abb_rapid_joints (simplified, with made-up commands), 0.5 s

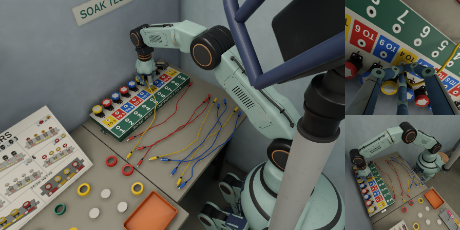R joints 5 43 58 1 68 -97, 621 -52 62, 1 1 -100, -2 100 0, 3, tips 0 -7 145, 11 5 145, -9 5 145. Torso joints 169. Base. Camera -1 489 781, 43 -49 -76, -77 -64 -3
MoveAbsJ [4.9,42.7,57.9,1.4,67.8,-96.7], v10, fine, tool0;
g_MoveTo 3.4;
Set_thumb [0.0,-6.5,144.9];
Set_index [10.7,5.3,144.7];
Set_middle [-9.2,5.4,144.9];
Set_torso [168.5];
Set_base [0.0,0.0,0.0];

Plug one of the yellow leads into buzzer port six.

MoveAbsJ [5.0,43.3,57.5,0.9,67.8,-96.5], v10, fine, tool0;
g_MoveTo 25.2;
Set_thumb [0.0,13.8,130.5];
Set_index [-18.0,-10.6,122.2];
Set_middle [18.5,-11.0,122.4];
Set_base [0.1,-0.1,0.0];
